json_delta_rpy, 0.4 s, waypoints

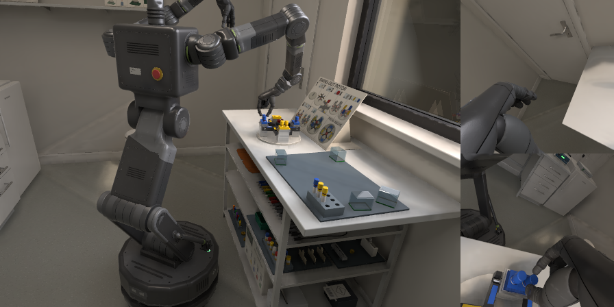R 357 -346 950, -1 3 -100, -23 97 4, 7, tips 15 32 124, 15 64 125, 6 45 63, -10 42 56, -22 41 51. L 500 -70 1338, 0 0 -100, -100 0 0, 96, tips 15 12 123, 21 -106 124, 4 -106 125, -13 -107 122, -28 -104 102. Base. Camera -1015 -754 1367, 84 36 -41, 41 -91 4

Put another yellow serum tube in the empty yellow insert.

{"right": {"position": {"x": -20.8, "y": -14.7, "z": 20.0}, "rotation": {"roll": -0.1, "pitch": 0.5, "yaw": 0.2}, "grip": 0.13, "thumb": {"thumb_x": -0.1, "thumb_y": -5.6, "thumb_z": 0.0}, "index": {"index_x": 0.0, "index_y": 2.3, "index_z": 0.0}, "middle": {"middle_x": 0.0, "middle_y": -2.1, "middle_z": 7.0}, "ring": {"ring_x": 0.1, "ring_y": -1.4, "ring_z": 6.3}, "little": {"little_x": 0.4, "little_y": -1.6, "little_z": 5.3}}, "left": {"position": {"x": -0.1, "y": 0.4, "z": 0.3}, "rotation": {"roll": 0.2, "pitch": 0.1, "yaw": 0.1}}, "base": {"forward": 0.2, "left": 0.2, "turn_left": 0.0}}
